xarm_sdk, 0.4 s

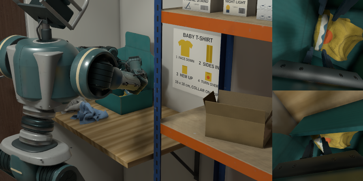R 664 65 82, 44 25 -86, -86 39 -32, 27. L 695 173 83, 31 -18 -93, -91 22 -35, 29. Base. Camera -957 -1147 754, 76 57 -31, 60 -80 -1
right.set_servo_cartesian([664.3, 65.1, 81.8, -159.5, 22.8, -106.2])
right.set_gripper_position(211)
left.set_servo_cartesian([694.7, 173.3, 82.7, -159.6, -5.2, -105.8])
left.set_gripper_position(222)
base.move(0.0, 0.0, 0.0)

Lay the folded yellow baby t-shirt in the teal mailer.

right.set_servo_cartesian([665.7, 65.2, 83.8, -159.2, 22.7, -106.3])
right.set_gripper_position(247)
left.set_servo_cartesian([695.9, 173.4, 84.4, -158.9, -5.4, -105.8])
left.set_gripper_position(244)
base.move(0.1, 0.0, 0.0)
